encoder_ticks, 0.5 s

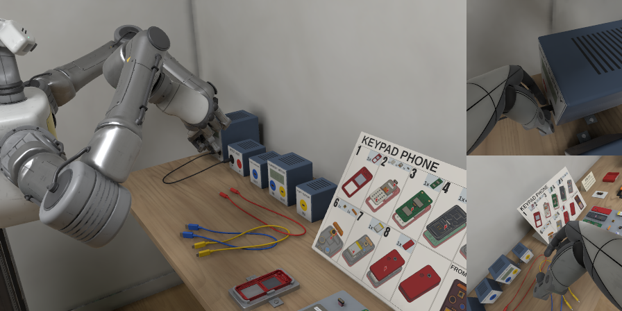R joints 36 92 10 130 -94 90 -54, 466 -299 331, 48 58 -66, 56 -78 -28, 21, tips 15 24 122, 17 75 124, 6 47 80, -11 43 72. L joints 99 53 -107 102 -105 80 2, 628 225 40, 48 -16 -86, 15 -95 26, 5, tips 17 -36 122, 19 -65 123, 7 -49 68, -11 -47 61. Torso joints 622. Base. Camera 161 -1293 670, 31 87 -38, 93 -36 -8
2454,3099,2160,3528,983,3077,1434,21,15,24,122,17,75,124,6,47,80,-11,43,72,3178,2651,830,3205,850,2956,2072,5,17,-36,122,19,-65,123,7,-49,68,-11,-47,61,622,0,0,2048

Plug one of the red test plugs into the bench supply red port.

2455,3100,2160,3528,985,3078,1434,10,17,32,122,18,70,124,6,47,80,-11,43,71,3201,2667,826,3228,864,2963,2073,10,17,-32,123,18,-69,123,7,-47,79,-11,-43,71,621,0,0,2048
